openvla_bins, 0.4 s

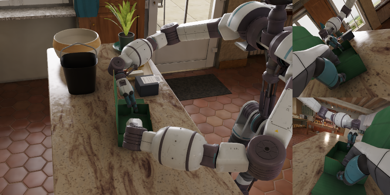R -59 58 1557, 34 91 24, 5 24 -97, 0, tips 23 49 152, 26 67 155, 9 56 78. L -52 187 1347, -9 60 79, 11 80 -59, 0, tips 25 -51 150, 28 -74 154, 9 -57 81. Base. Camera 938, 3 -84 -55

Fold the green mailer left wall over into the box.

127 125 127 128 128 128 0 126 115 132 126 142 133 128 128 128 128 128 128 128 128 128 0 128 128 128 128 128 128 128 128 128 128 128 128
